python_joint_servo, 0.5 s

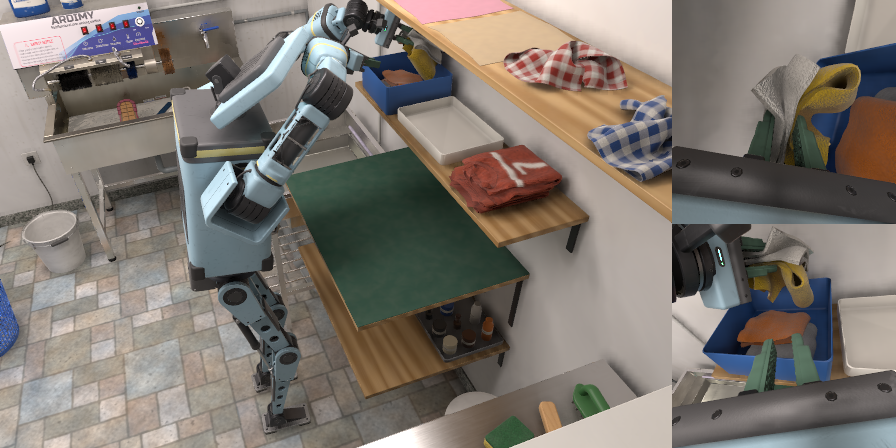R joints 145 1 -102 90 -110 64 86, 495 127 1386, 87 26 -41, 28 -96 0, 20. L joints 117 37 -76 79 73 -56 -55, 661 183 1413, 85 -34 -40, -42 1 -91, 21. Torso joints 512. Base. Camera -78 -1405 2092, 20 74 -64, 95 -30 -5
right.servo_j([2.534, 0.014, -1.778, 1.573, -1.914, 1.110, 1.509])
right.gripper.move(0.020)
left.servo_j([2.043, 0.646, -1.318, 1.382, 1.269, -0.981, -0.954])
left.gripper.move(0.021)
torso.move(0.512)
base.move(0.000, 0.000, 0.000)

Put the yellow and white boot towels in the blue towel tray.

left.servo_j([2.031, 0.562, -1.317, 1.225, 1.342, -1.019, -1.044])
left.gripper.move(0.018)
